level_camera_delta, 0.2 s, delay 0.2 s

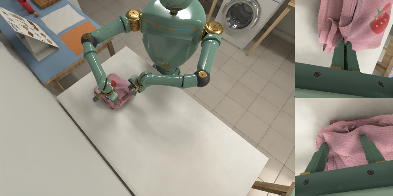R -261 884 391, -5 100 -3, -83 -2 56, 62. L -134 853 475, -57 80 19, -61 -57 56, 3. Base. Camera 948, -2 91 42, 100 2 0

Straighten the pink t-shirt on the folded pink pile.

R500501500500500500499 L512503505502500506497 B500500500
